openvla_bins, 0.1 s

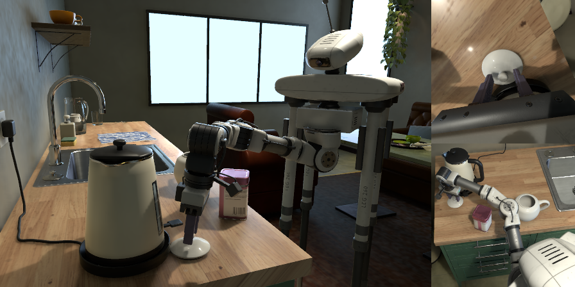R -57 207 728, -15 96 22, -13 20 -97, 42. Camera 400, 2 -98 -21

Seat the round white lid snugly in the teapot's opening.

128 128 128 128 128 128 98
